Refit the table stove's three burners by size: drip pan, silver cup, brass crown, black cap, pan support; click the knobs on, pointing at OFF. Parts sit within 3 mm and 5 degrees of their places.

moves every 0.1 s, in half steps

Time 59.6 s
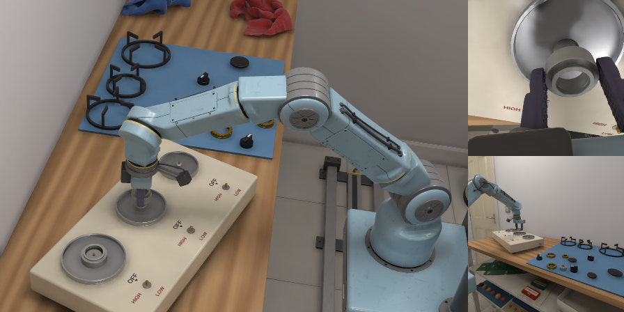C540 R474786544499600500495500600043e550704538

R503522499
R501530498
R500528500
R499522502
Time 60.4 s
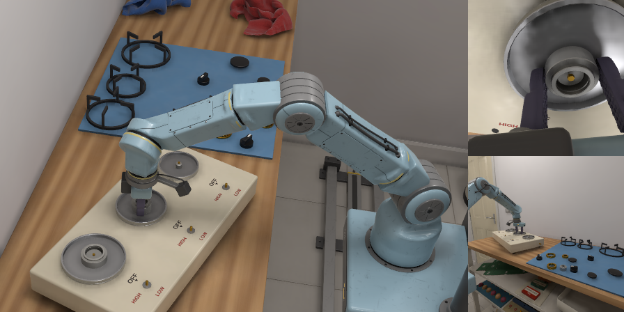C540 R474793544499600500495499600043e548707538

hold
hold
hold
R500498500
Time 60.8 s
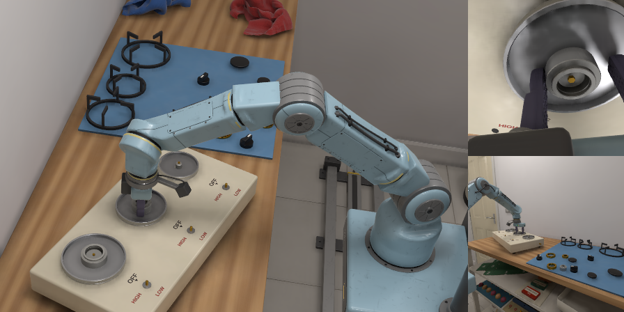C540 R474793544499600500495500600053e548707538

R499494497
R502488494
R500474496
R503462502
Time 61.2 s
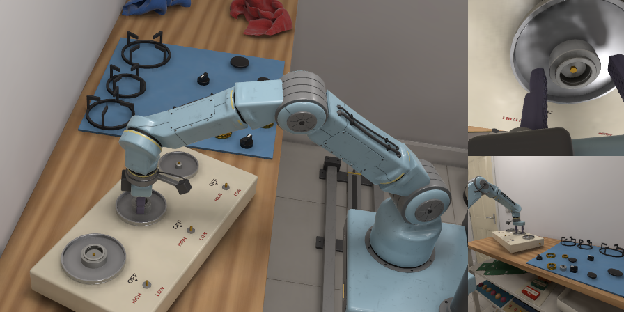C540 R474789543499600500495499600053e549706537

R517458530500502500500e521474508
R534466558500504500490e528464520
R546480580498508499500e531462534
R552492590498512499500
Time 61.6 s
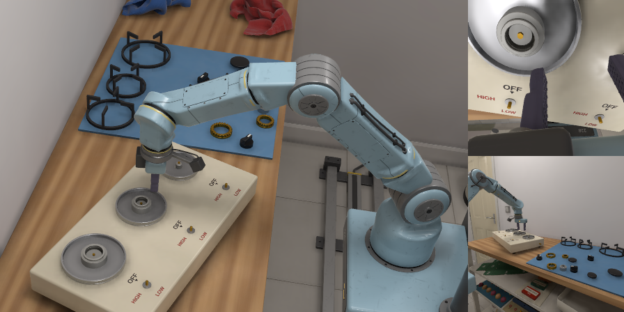C540 R482783557499600500500500600053e555698542

R553502596500514500500
R556506595500516500500
R556508598500516500500
R555508597500516500500
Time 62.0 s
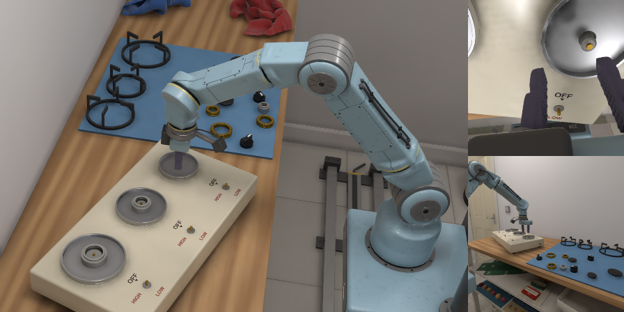C540 R494784577498600500511501599043e560693551

R554510594501516498500
R556512598501518498500
R554512594500518500500
R555512597500518500500
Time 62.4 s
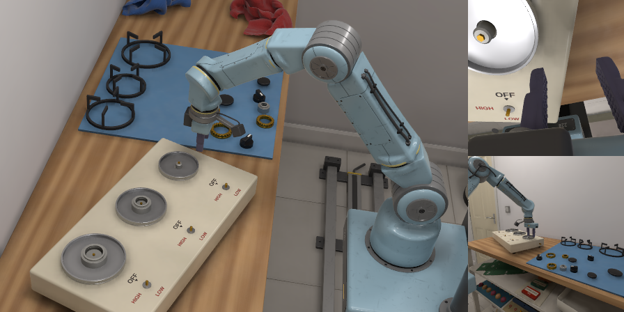C540 R506787598499600500524501597043e564690560

R555514597500518500500
R556516598500518500500
R554516594500518500500e502506542
R556516595500518500500
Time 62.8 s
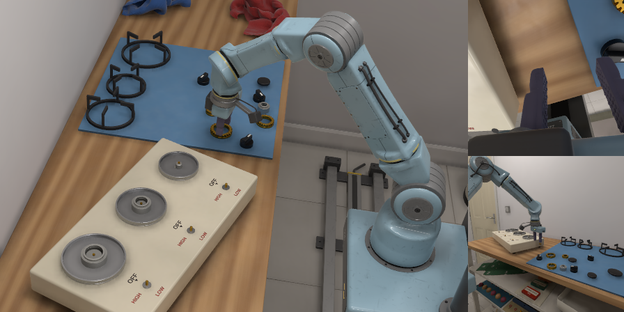C540 R518790619499600500537501593043e565691571

R556518595500518500500
R555518597500518500500
R555518597501516498500
R554518594501516498500
